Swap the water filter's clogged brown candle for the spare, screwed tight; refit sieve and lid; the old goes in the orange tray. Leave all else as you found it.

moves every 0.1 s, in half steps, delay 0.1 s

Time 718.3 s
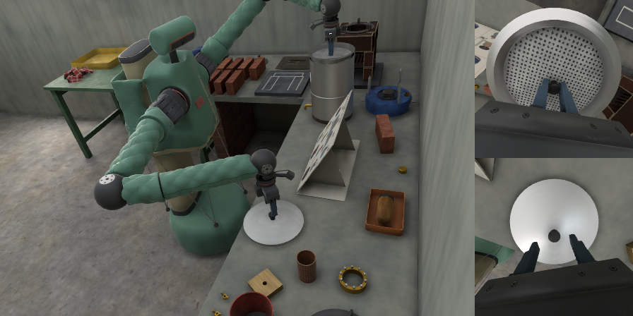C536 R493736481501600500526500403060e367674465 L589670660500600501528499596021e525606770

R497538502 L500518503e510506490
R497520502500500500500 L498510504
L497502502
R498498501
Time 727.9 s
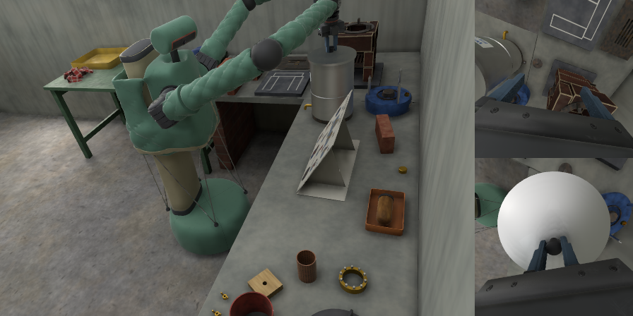C536 R589665660500600500598500521027e506619563 L591652737500600500529500596110e496625816

hold
R497498500499500498540
R497486500499500498540
R497466500500500500529
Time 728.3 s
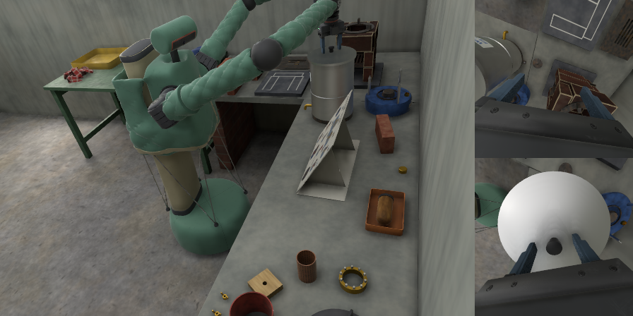C536 R589665660500600500598500521091e506618564 L591652737500600500529500596110e496625816

R491440494
R480420490
R458416484
R436426475
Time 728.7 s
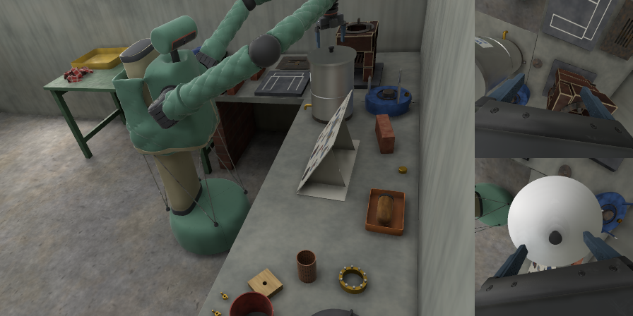C536 R587654659500600500598500521110e504614564 L591652737500600500529500596110e496625816

R420440467e467470460
R409450461e463472450
R410464463e467482450
R418474467e473490453
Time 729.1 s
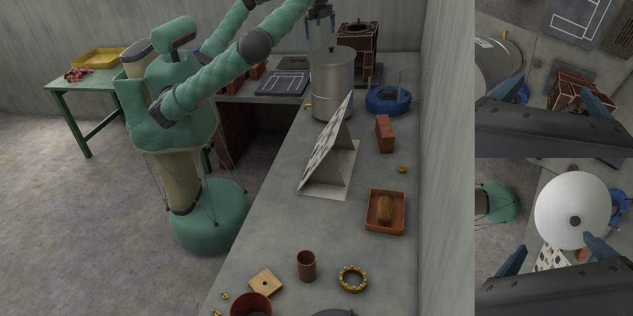C536 R572641653501600500598499521110e495606554 L591652737500600500529500596110e496625816

R435484473e479496466
R452490479
R468494487
R482494493
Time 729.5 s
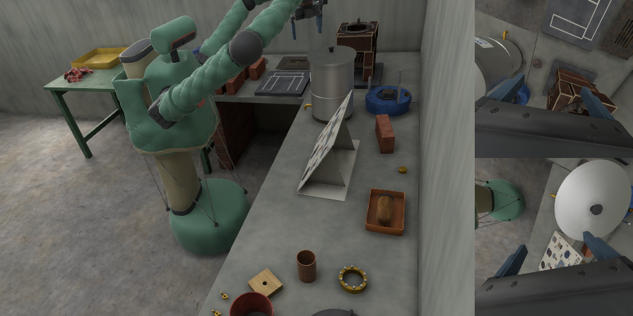C536 R558638647501600500598499521110e487603543 L591652737500600500528500596110e496626816

hold
R496498498
hold
R496498498
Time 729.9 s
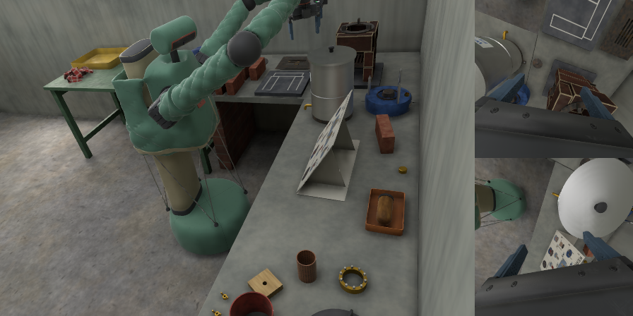C536 R557637647500600500598500521110e487603542 L591652737500600500529500596110e496626816

hold
hold
hold
hold
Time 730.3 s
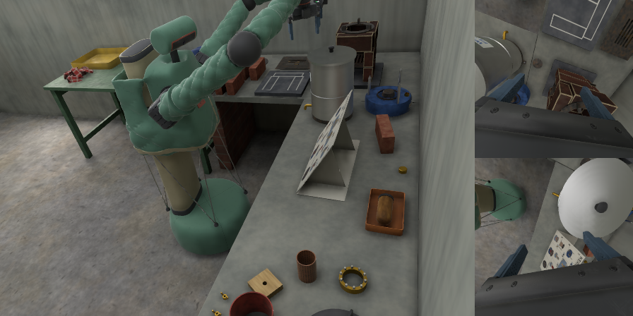C536 R556637647500600500598500521110e487603542 L591652737500600500529500596110e496626816

hold
hold
hold
hold
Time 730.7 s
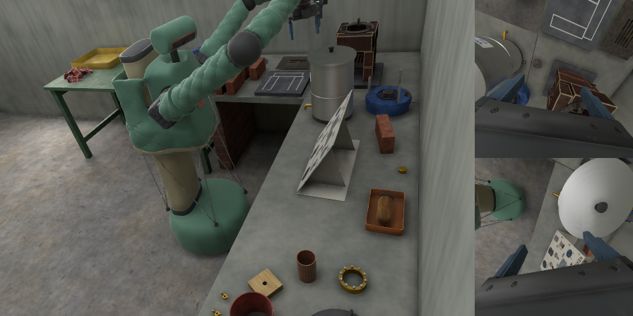C536 R557637647500600500598500521110e487603542 L591652737500600500529500596110e496626816

done
